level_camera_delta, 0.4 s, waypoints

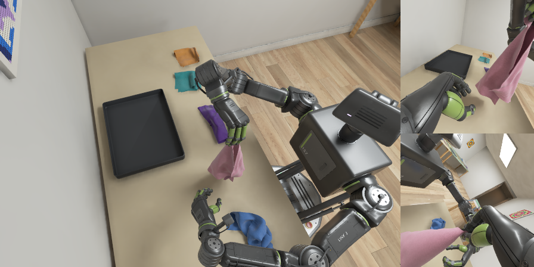R 113 670 389, -1 91 -42, 74 -28 -61, 0, tips 12 39 125, 20 49 125, 4 50 125, -13 47 122, -27 49 110. L 54 870 265, 46 67 59, 74 8 -67, 28, tips 15 -25 125, 21 -68 125, 4 -68 125, -13 -69 121, -28 -70 110. Base. Camera 1835, 0 85 52, 100 0 0

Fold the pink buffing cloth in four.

R500500500500500500501t505520493i499489496m501496498r500500500l500501500 L512501530497514502499t500500500i500500500m500501500r500500500l500500500 B500500500
